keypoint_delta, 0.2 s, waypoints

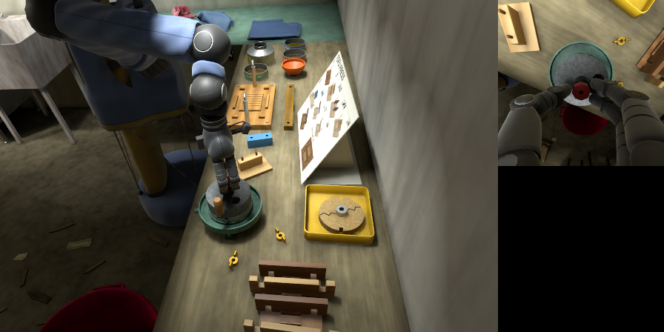R -121 628 650, 0 100 0, 30 0 -95, 32, tips 0 -29 177, 15 25 178, -15 26 177. Base. Camera 796, -6 67 74, 100 9 0

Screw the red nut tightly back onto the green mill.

R498501500478499492522499505t500498500i500503500m500502500 B500500500
